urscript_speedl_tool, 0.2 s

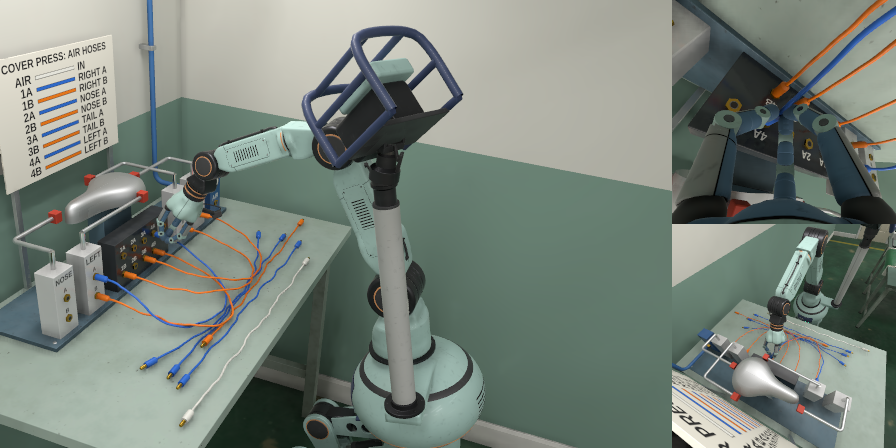R -372 808 1478, -48 87 6, -14 0 -99, 3, tips 0 -15 146, 8 2 148, -3 4 147. Base. Camera 919, 4 44 90, 100 -10 0

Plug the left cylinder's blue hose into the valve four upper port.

speedl(in_tool([-0.015, -0.002, 0.004, 0.00, 0.00, 0.00]), a=5)
rq_move(255)
set_thumb([0.000, 0.000, 0.000])
set_index([0.000, 0.000, 0.000])
set_middle([0.000, 0.000, 0.000])
set_base([0.000, 0.000, 0.00])
